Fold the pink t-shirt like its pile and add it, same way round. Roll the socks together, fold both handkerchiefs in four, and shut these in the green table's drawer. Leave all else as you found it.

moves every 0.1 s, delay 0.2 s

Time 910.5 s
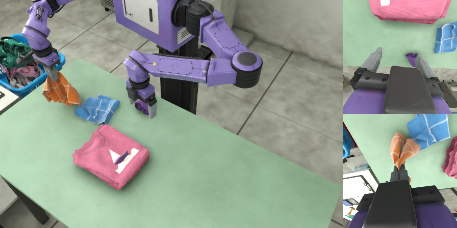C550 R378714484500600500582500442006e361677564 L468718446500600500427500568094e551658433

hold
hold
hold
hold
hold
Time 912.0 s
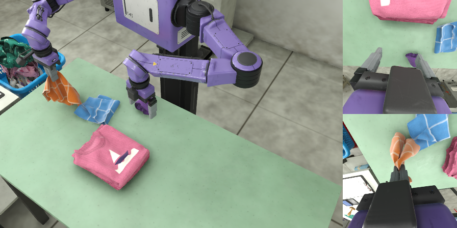C550 R378714484500600500582500442006e361677564 L468718446500600500427500568094e551658433

hold
hold
hold
R494501502e501504502
R487503503
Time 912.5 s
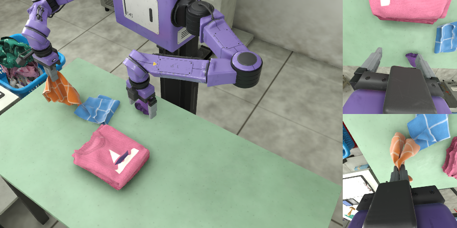C550 R378714484500600500582500442006e361677564 L468718446500600500427500568094e551658433

R480505503
R477507503
R476509502
R476511501
R479511499
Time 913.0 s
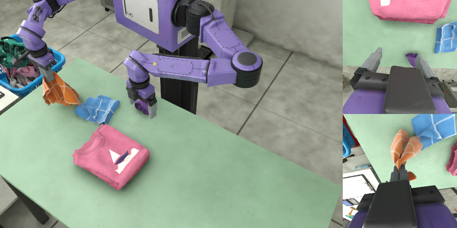C550 R371716485500600500582500442006e361679566 L468718446500600500427500568094e551658433

R483512497e504510497
R490512494
R495514491
R499515489
R501516487
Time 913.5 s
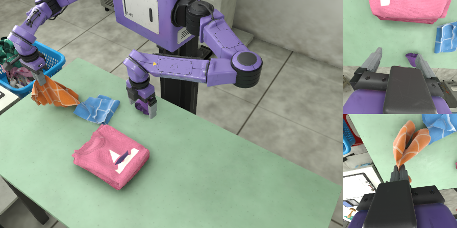C550 R363721484500600500582500442006e363683565 L468718446500600500427500568094e551658433

R503518487
R505519486
R507519486
R508519487e510512488
R508519488
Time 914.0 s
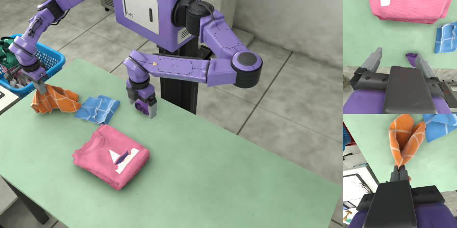C550 R364729478500600500582500442006e366686560 L468718446500600500427500568094e551658433

R509520488
R511520487
R513521487
R514522487
R514522487e512511488
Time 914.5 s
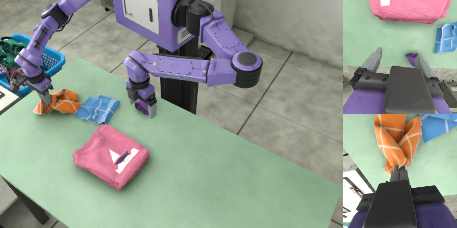C550 R368738472500600500582500442006e370690555 L468718446500600500427500568094e551658433

R514520488e512510489
R513517489500500500506e512509490
R510512491
R508509494500500500510
R505505496499500500509
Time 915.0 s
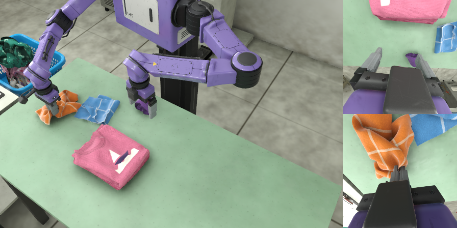C550 R374747466500600500582500442006e375694549 L468718446500600500427500568094e551658433

R504503498499500500512
R503502498
R503501499500500500520
R502501499
R501499499
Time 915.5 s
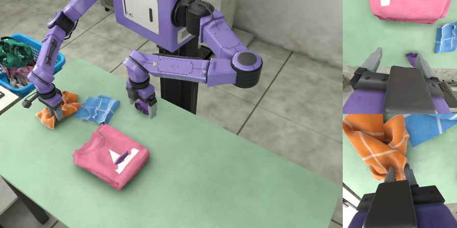C550 R376750465500600500582500442041e376695549 L468718446500600500427500568094e551658433

R498495501
R496490502
R492483505
R490477506500500500504e492493505
R488472507e491491506
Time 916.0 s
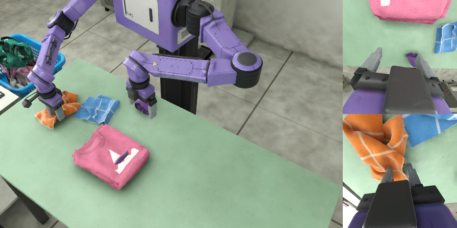C550 R376748465500600500582500442041e375693549 L468718446500600500427500568094e551658433

R487471507e491490505
R488472507e490488504
R489476506e492490503
R494485504e495493502
R497493502
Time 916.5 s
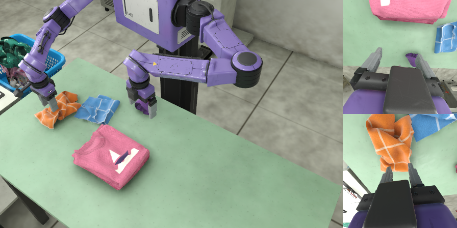C550 R371735468500600500582500442045e370689552 L468718446500600500427500568094e551658433

hold
hold
hold
R499501500500502500500
R498502501500505500500
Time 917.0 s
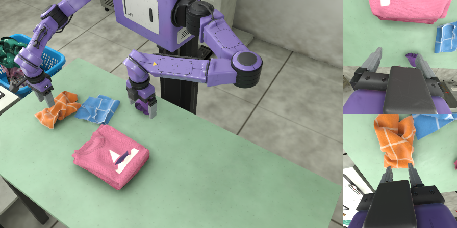C550 R369733468500600500582500442045e370688552 L468718446500600500427500568094e551658433

R498502501500508500500
R497502501500510500500
R497502501500512500500
R496503502500513500500
R496503502500515500500e500502502
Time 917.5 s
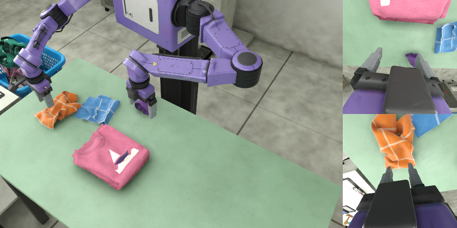C550 R368733469500600500574500433045e369687552 L468718446500600500427500568094e551658433

R495504502500516500500
R495504502500517500500
R495503502500518500500
R495503502500519500500
R495504502500520500500e500501502
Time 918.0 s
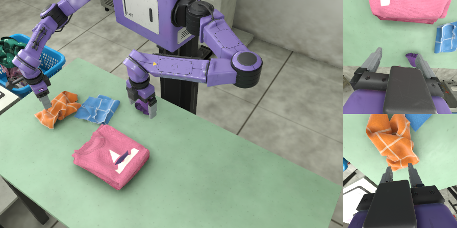C550 R366735470500600500555500416045e369688553 L468718446500600500427500568094e551658433

R494505502500521500500e500502502
R494505502500521500500e500502502
R494504503500522500500e499500502
R495504503500522500500e499500502
R495504503500523500500e499500502
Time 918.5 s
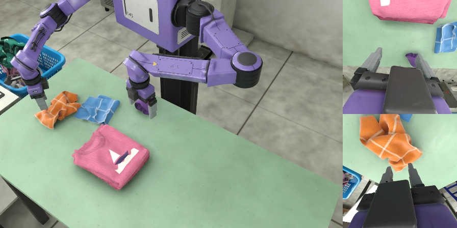C550 R364737471500600500525500403045e369688554 L468718446500600500427500568094e551658433

R494504502500523500497e499500502
R494504502500523500500
R494504502500522500500
R494504502500521500500
R494504502500521500500e500501502
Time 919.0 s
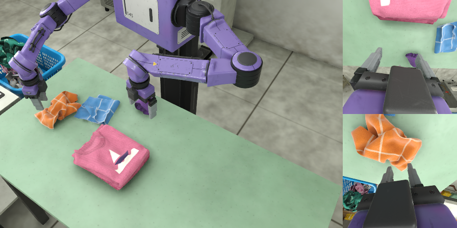C550 R361739472500600500489500401042e368687555 L468718446500600500427500568094e551658433

R495504502500520500500
R495504502500519500500
R495503502500518500500
R495503502500517500500
R496503502500515500500
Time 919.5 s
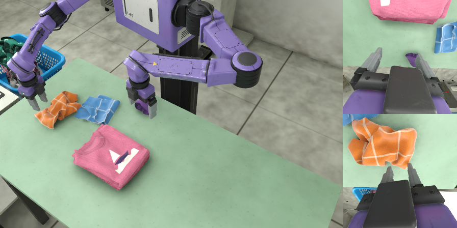C550 R358741472500600500459500409042e368687556 L468718446500600500427500568094e551658433

R496503502500514500500e501503501
R496503502500513500500
R497503502500512500500
R497502501500510500500
R498502501500508500500
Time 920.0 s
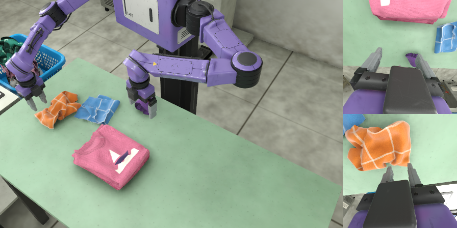C550 R357742473500600500440500420042e368687556 L468718446500600500427500568094e551658433

hold
hold
hold
R499503500500504500500
R499507500500509500500
R498511501500513500500
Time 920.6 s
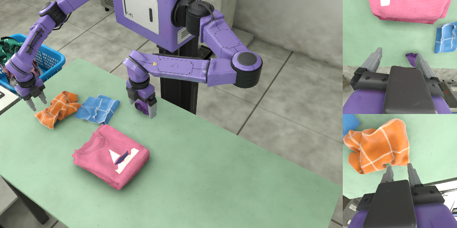C550 R356743474500600500434500425042e367687557 L468718446500600500427500568094e551658433

R499513501500514500500
R499514501500512500500e503506499
R499514501500508500500e504507499
R500513501500504500500e504507499
R500513500500502500500
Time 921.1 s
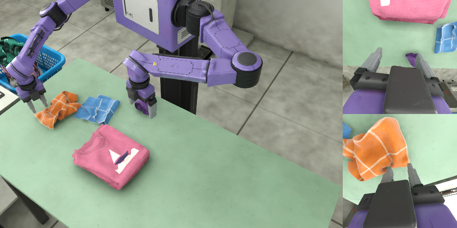C550 R356748474500600501421501438042e368689556 L468718446500600500427500568094e551658433

R500513500
R500512500
R500510500
R500508500500500500497
R500506500500500500509
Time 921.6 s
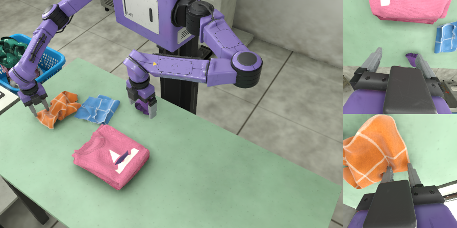C550 R356754474501600501420501440042e370691556 L468718446500600500427500568094e551658433

hold
hold
R500504501500500500496
hold
hold
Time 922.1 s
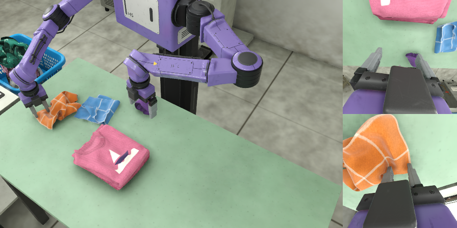C550 R355755474501600501420501440041e370691556 L468718446500600500427500568094e551658433

hold
R500504501500500500495
R501504501
R501504502500500500494
R502504502
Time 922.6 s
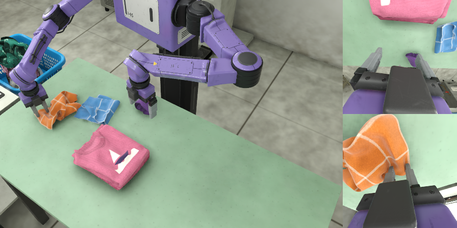C550 R356755474501600500420501440032e370691556 L468718446500600500427500568094e551658433

R503504503501500500495
R504504504
R504504504500500500495
R504504504
R504504504500500500495
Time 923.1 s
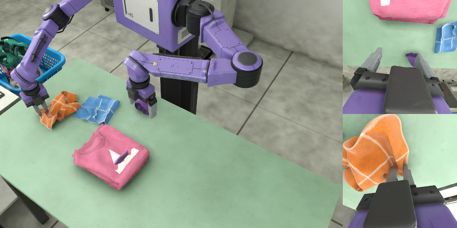C550 R357755475501600501420501440016e369691557 L468718446500600500427500568094e551658433

R505504504
R504504504501500500497e502505503
R504504504
R503504503501500500495
R503504503
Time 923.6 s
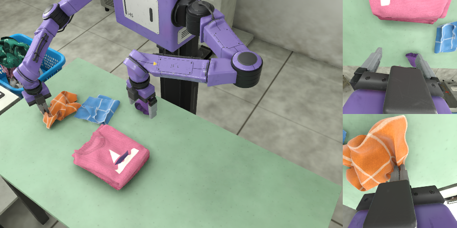C550 R359755476501600500420501441006e369692559 L468718446500600500427500568094e551658433

hold
hold
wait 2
R500499501500498500500
R499493501500497500500
R498484501500495500500
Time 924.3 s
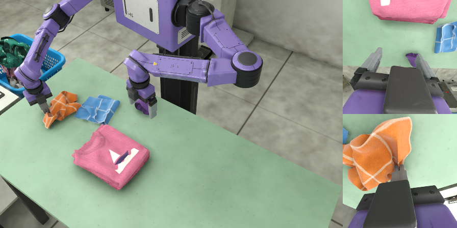C550 R359755477501600501420501440003e369692559 L468718446500600500427500568094e551658433

R498476501500495500500
R498472500500494501500e494491502
R499471500500493500500e495492501
R499470500500493500500e495491501
R499469500500493500500e495489500
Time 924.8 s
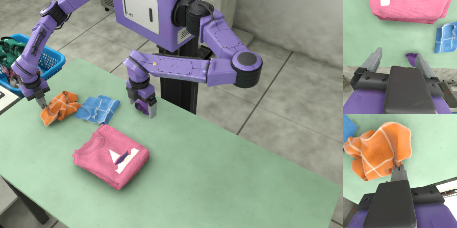C550 R359745477500600500425500434003e367689560 L468718446500600500427500568094e551658433

R500468500500492500500
R501466500500491500500
R501464500500491500500
R501463500501491500500e495485497
R502462499501492500500e496485495
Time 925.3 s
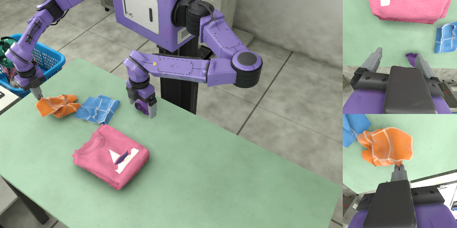C550 R359730477500600500434500425003e364682561 L468718446500600500427500568094e551658433

R502462499500492500500e496484495
R502462499500493500500e496483494
R502463499500493499500
R504463498500494499500
R505463497500495500500
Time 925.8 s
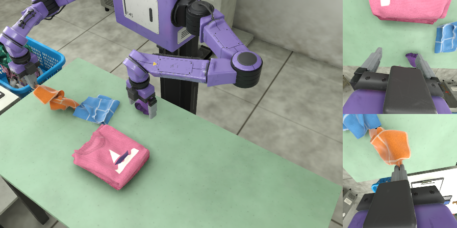C550 R359713477500600500444500417003e362675559 L468718446500600500427500568094e551658433

R508462497500495500500
R510462496501496500500e500479491
R512463495500496500500
R512466495500497500500
R511471496500497500500
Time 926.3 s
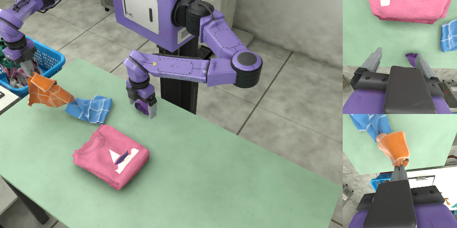C550 R363696475500600500450500413003e361665555 L468718446500600500427500568094e551658433

R509476496
R506485497
R502493499500499500500
hold
hold
